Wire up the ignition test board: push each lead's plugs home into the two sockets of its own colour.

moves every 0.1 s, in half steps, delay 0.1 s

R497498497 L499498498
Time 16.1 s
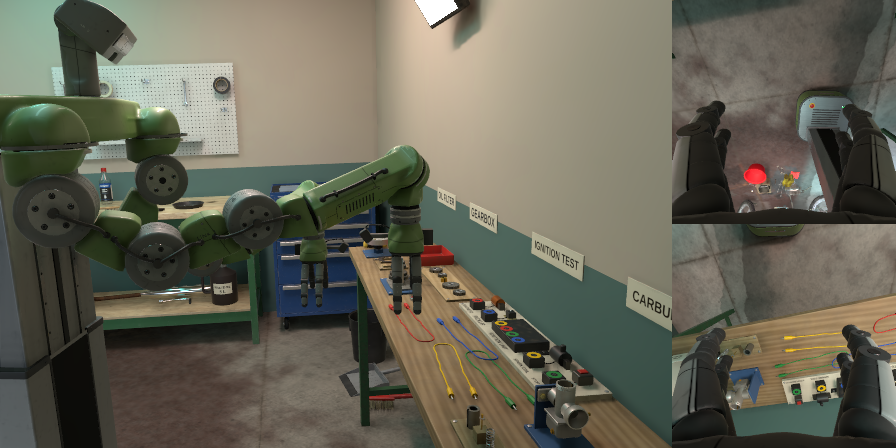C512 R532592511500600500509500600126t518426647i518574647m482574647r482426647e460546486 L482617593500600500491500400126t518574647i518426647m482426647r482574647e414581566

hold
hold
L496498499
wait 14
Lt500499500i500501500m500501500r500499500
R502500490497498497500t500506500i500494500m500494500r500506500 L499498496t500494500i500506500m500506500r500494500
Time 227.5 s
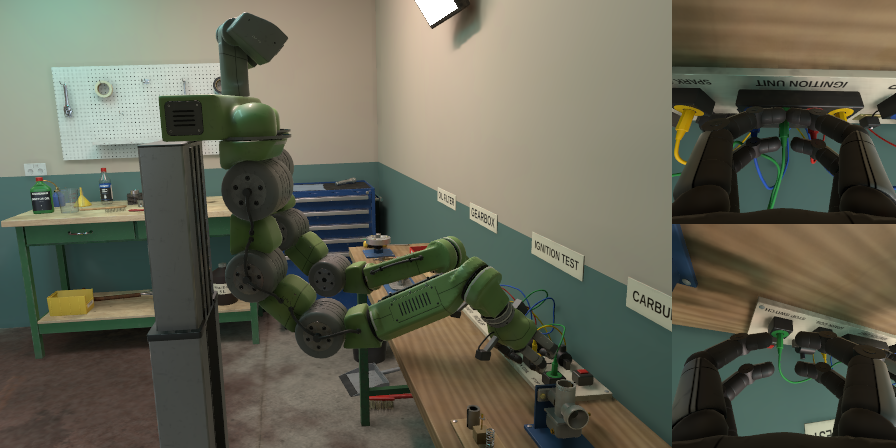C512 R596628508556577532450500587022t518481630i518519631m482519630r482481630e489605503 L603634567564577505492500600000t518509631i518495631m482490632r482516631e493605592

Lt500496500i500505499
Lt500495499
Lt500494499
Lt500494498
Lt500496498i500504498
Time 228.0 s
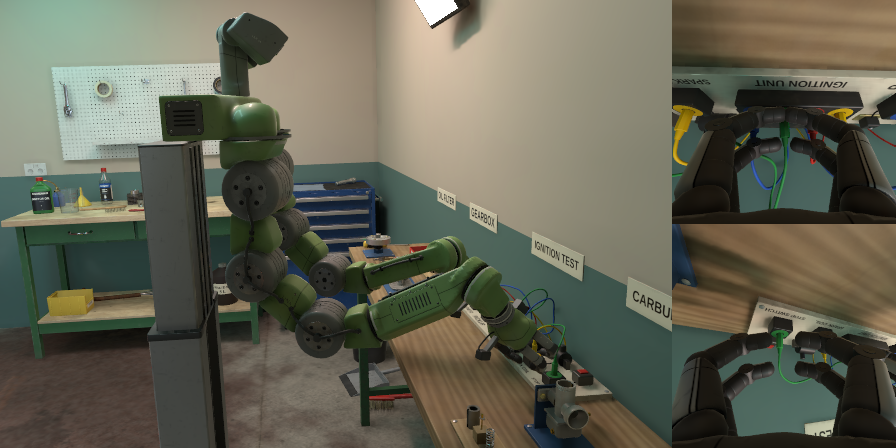C512 R596628508556577532450500587022t518481630i518519631m482519630r482481630e489605503 L603634567564577505492500600000t518506633i518494633m482490631r482515631e493605592

Lt500494495i500511493m500507496r500493496
Li500512492m500508496r500492496
Lt500493495i500513492m500508496r500491496
Lt500493495i500513492m500506497
L500498500i500514492m500507497r500492497
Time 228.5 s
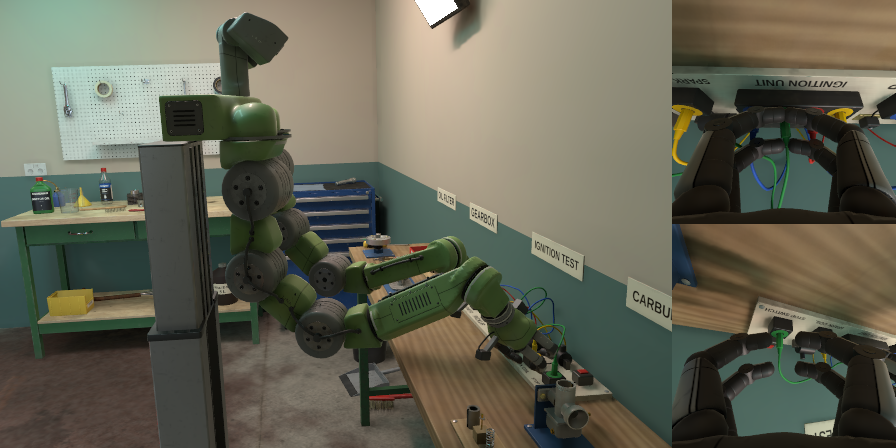C512 R596628508556577532450500587022t518481630i518519631m482519630r482481630e489605503 L603634568564577505492500600000t518506632i518495632m482494629r482512630e493605592

Lt500492494i500514491m500507496r500491496
Li500515490m500508495r500490495
Lt500491494i500516490m500509495
Lt500490493i500516489m500509494r500489494
L501498498i500517489m500510494r500488494
Lt500489492i500518488m500511493r500487493
Li500518487m500512493r500486492
Lt500488491i500519486m500512492
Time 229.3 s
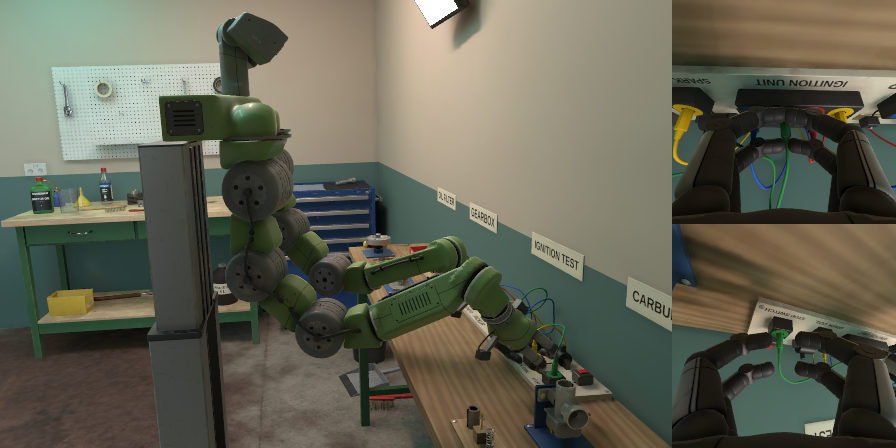C512 R596628508556577532450500587022t518481630i518519631m482519630r482481630e489605503 L603634567564577505492500600000t518505631i518496632m482494629r482512630e493604592

Lm500513491r500485491
Li500520485m500514491r500484491
Lt500487490i500521484m500514490r500483490
L499498497i500522484m500515490
L498498495t500486490i500522483m500516489r500482489
Lt500486489i500523482r500481488
L497500497t500485489m500517488
Li500524481m500517487r500480487
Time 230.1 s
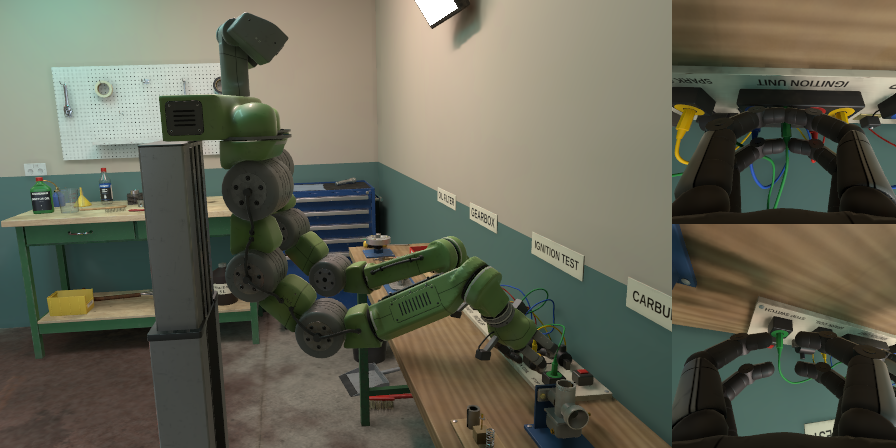C512 R596628508556577532450500587022t518481630i518519631m482519630r482481630e489605503 L603634567564577505492500600000t518505631i518496632m482494629r482513630e493604591

Lt500484488i500525480m500518486r500479486
L496500498m500519486
Lt500484487i500526479m500519485r500478485
L498500499t500483487i500526478m500520485r500478485
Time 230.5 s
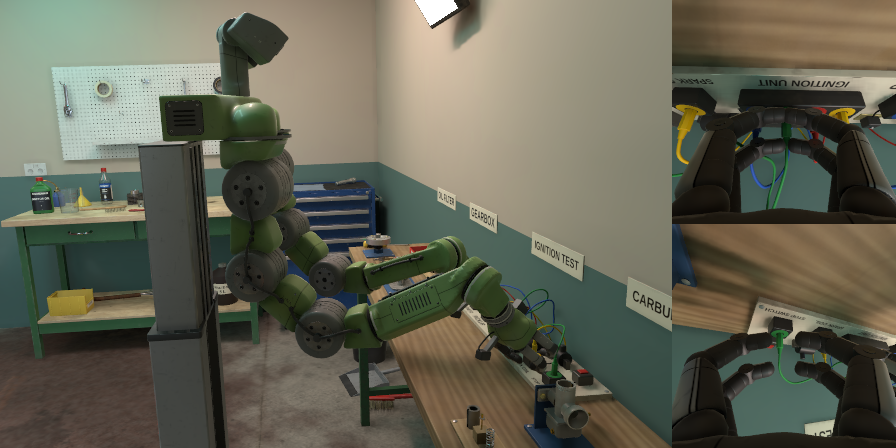C512 R596628508556577532450500587022t518481630i518519631m482519630r482481630e489605503 L602634567564577505492500600000t518505631i518496632m482494629r482512630e493605591

Lt500483486i500527477m500520484r500477484
Lt500482486m500521484
Li500528476m500522483r500476483
L497502501t500481485i500528475m500522482r500475482
L496506500t500481484i500529474m500523481r500475481
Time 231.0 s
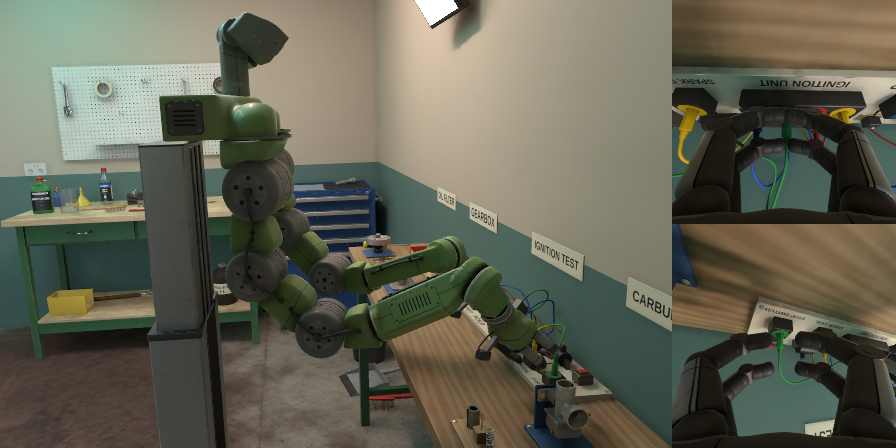C512 R596628508556577532450500587022t518481630i518519631m482519630r482481630e489605503 L602634566564577505492500600000t518505631i518496632m482494629r482512630e493604591

L496512500r500474481
L495516502t500480484i500530473m500524480r500473480
L497520503t500480483i500531472m500524479
L497524503i500531471m500525478r500473479
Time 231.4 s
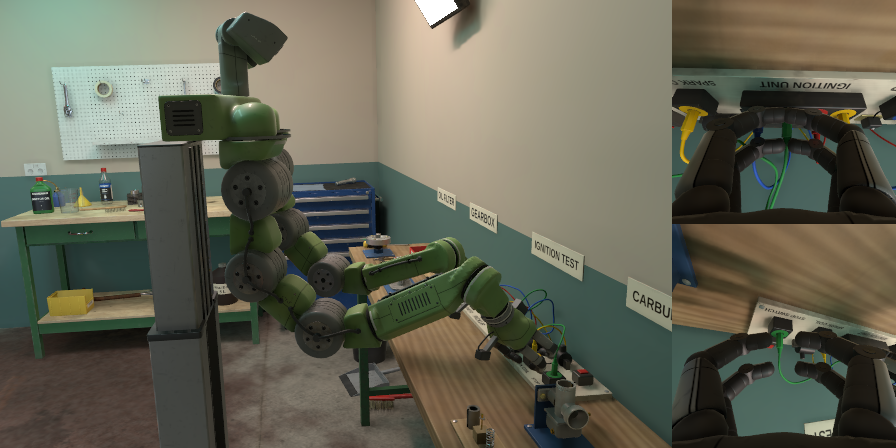C512 R596628508556576532450500587022t518481630i518519631m482519630r482481630e489605503 L602634566565576505492500600000t518505631i518496632m482494629r482512629e492605591

L497528503t500479482i500531470r500472479
L496530505i500532470m500526478r500472479
L496530505t500478481i500532469m500527477r500471478
Li500533468
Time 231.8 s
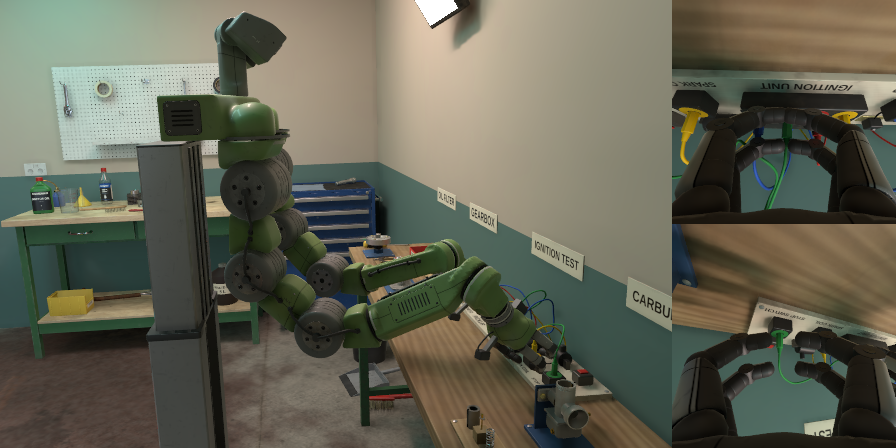C512 R596628508556576532450500587022t518481630i518519631m482519630r482481630e490605503 L602636566565576505492500600000t518505631i518496632m482494628r482512629e491605592

Lt500478480i500533467m500527476r500470477
Li500534466m500528475r500470476
Lt500477479r500469475
L498526504i500534465m500529474
L500532504t500476478i500535464m500529473r500468474
L500534504i500535463
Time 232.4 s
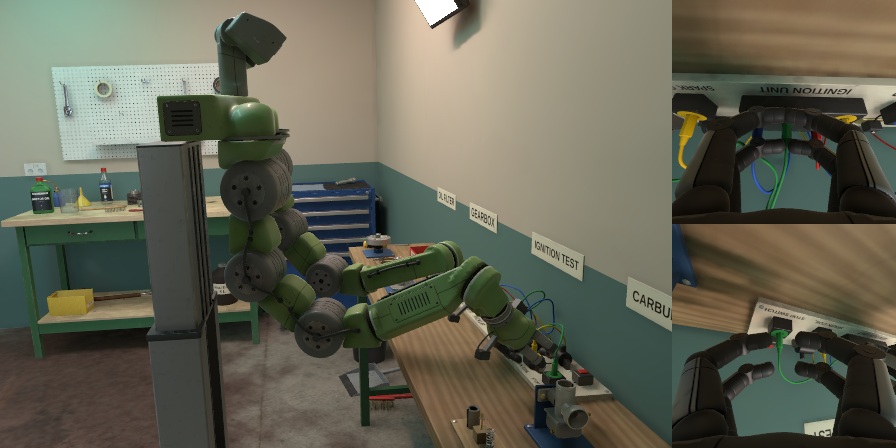C512 R596627508556576532450500587022t518481630i518519631m482519630r482481630e490605503 L602636566566575505492501600000t518505631i518496632m482494628r482512628e491606592

Lt500476477i500535462m500530472r500467473
L500526504
L500516504t500475476i500536461m500531471r500467472
L501508503i500536460m500531470r500466471
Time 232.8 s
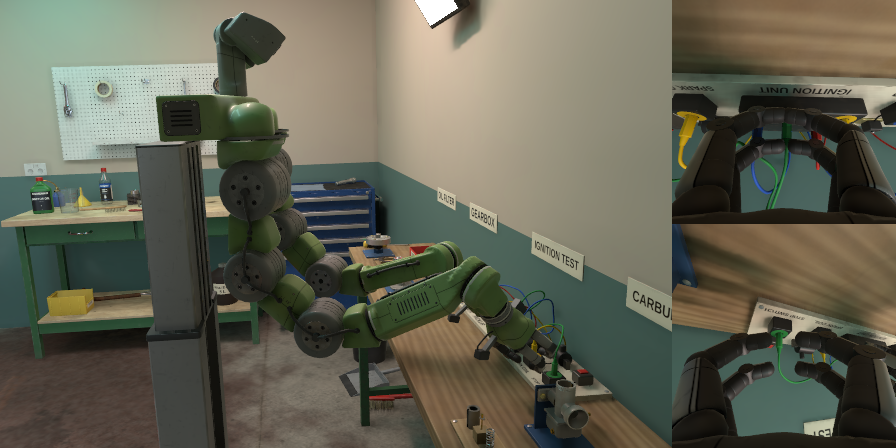C512 R596628508556576532450500587022t518481630i518519631m482519630r482481630e490605503 L602636566566575505492500600000t518505631i518496632m482494628r482512628e491606592

L503504503
L503500503
L504496502
L504494502
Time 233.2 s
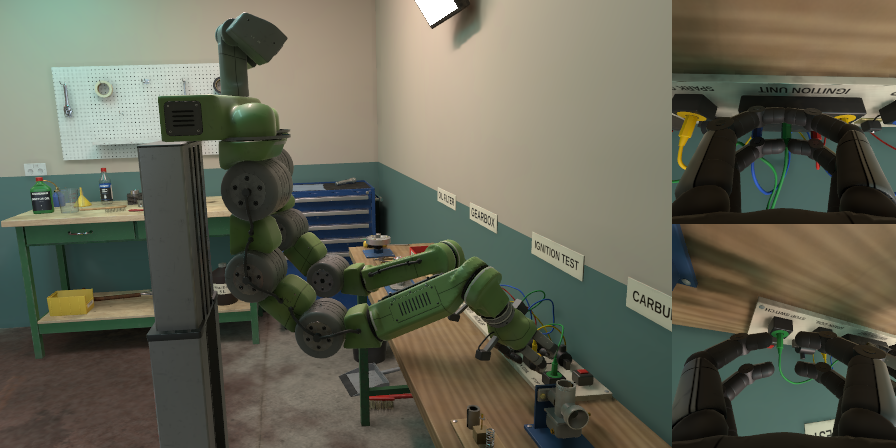C512 R596628508556576532450500587022t518481630i518519631m482519630r482481630e490605503 L602636566564576505492500600000t518505631i518496632m482494628r482512629e492605592

hold
hold
L497498501
hold
Lm500531468r500467469
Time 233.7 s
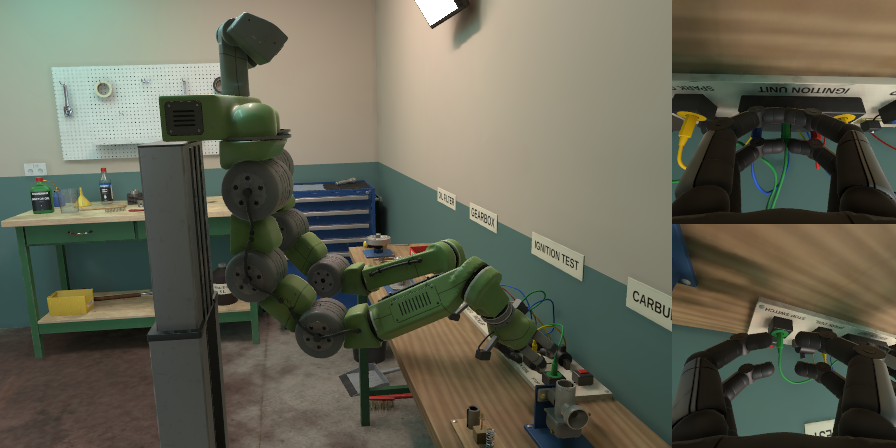C512 R596628508556577532450500587022t518481630i518519631m482519630r482481630e489605503 L602636566564577505492500600000t518505631i518496632m482494629r482512629e492605592

hold
Li500536461m500531469r500467470
R497492501 Lt500483483i500528473m500524479r500474479
R499486502 Lt500500495i500506491m500505494r500491494
R499474502499502502500 Lt500513500i500487499m500489501r500505501
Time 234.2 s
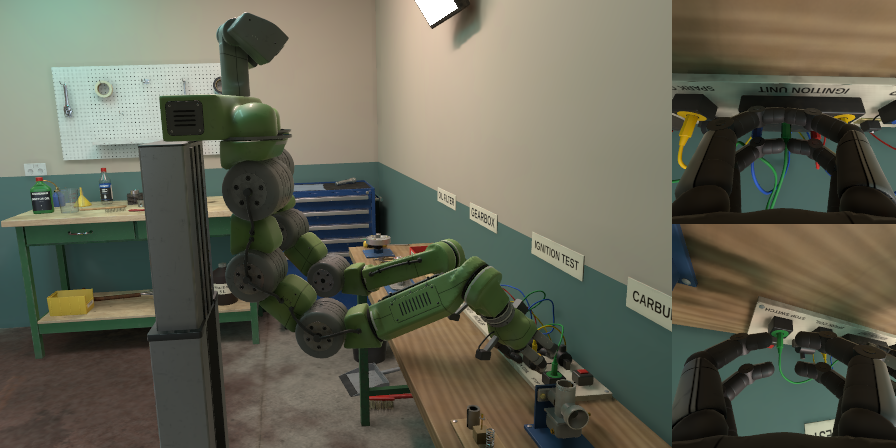C512 R596627508556576532450500587022t518481630i518519631m482519630r482481630e490604503 L602636566564577505492500600000t518505630i518496631m482494629r482512629e492605592

R497464501 Lt500513501i500485500m500486501r500508501
R493454501498508505500 Li500486502m500485503r500511502
R489450500497516512500 L497498501r500506501
R485452500495522515500 L490490502m500496501r500503501
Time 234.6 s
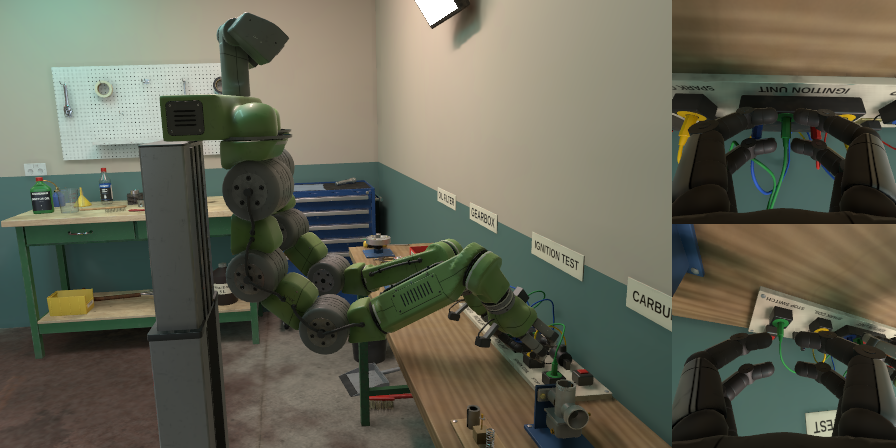C512 R595619508555579528455499589022t518481630i518519631m482519630r482481630e492601503 L602636566564577505492500600019t518518631i518483630m482482630r482519630e492605592

R480460500495524517500 L482482501m500498501
R475466498494526519500 L463466499m500501500r500499500
R472468494493526521500 L449450497501500503500
R470472493494524519500 L443428496500500515500m500502500
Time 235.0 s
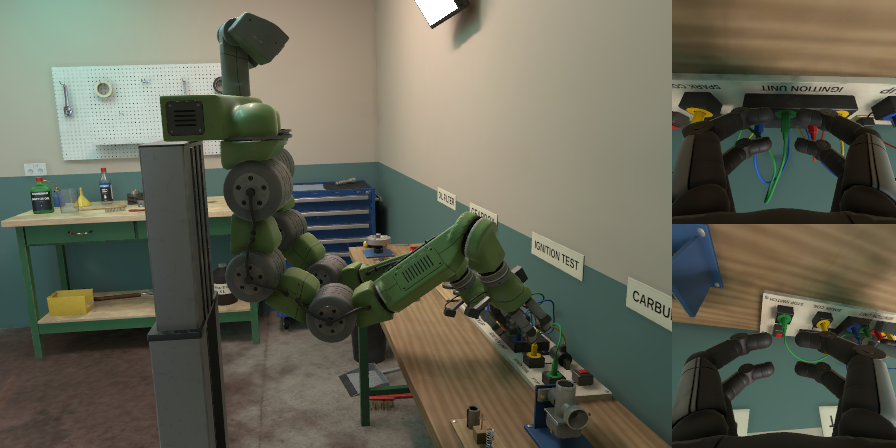C512 R591611507548586516472498596022t518481630i518519631m482519630r482481630e495595505 L596630566564577505492500600022t518519631i518481631m482479631r482520631e488606592

R472476494495522517500 L444412497497498527500
R472484494496520518500 L446408502496498538500
R471488491497516516500 L450418508497500540500
R471490491497510512500 L452434514499500532500
